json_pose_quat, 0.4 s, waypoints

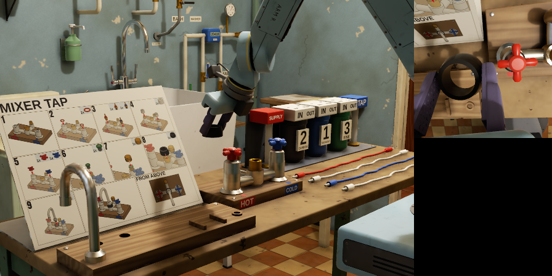R 548 122 164, 50 3 -86, 6 -100 0, 44. Base. Camera -324 1041 399, 69 -69 -20, -71 -71 0
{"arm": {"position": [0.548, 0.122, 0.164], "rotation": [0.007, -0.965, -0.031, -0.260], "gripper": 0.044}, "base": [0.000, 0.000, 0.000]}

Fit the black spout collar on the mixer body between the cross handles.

{"arm": {"position": [0.547, 0.028, 0.155], "rotation": [0.016, -0.965, -0.053, -0.258], "gripper": 0.039}}
